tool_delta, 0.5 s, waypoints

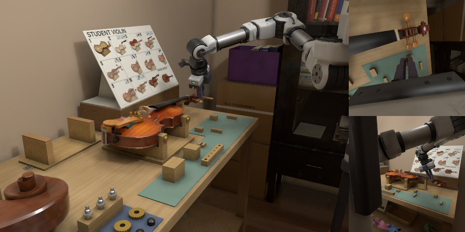R 113 354 1295, 13 91 39, 44 -41 80, 8. Base. Camera 464, 0 33 95, 100 0 0

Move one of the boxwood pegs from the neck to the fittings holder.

R426459566504504501498 B500500500
